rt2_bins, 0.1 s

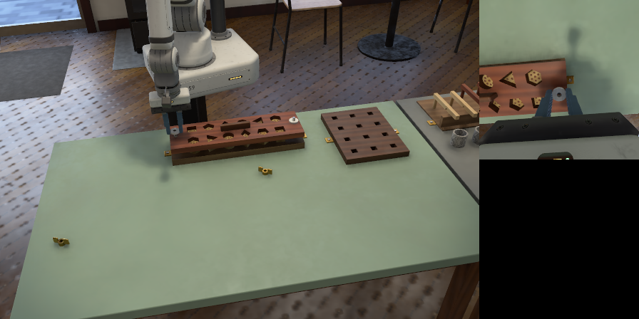R 335 -144 868, 0 0 -100, -21 -98 0, 25. Base. Camera 1476 -357 1642, -74 27 -62, 37 93 -4

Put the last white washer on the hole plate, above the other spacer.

0 128 128 125 128 128 128 215 128 128 128
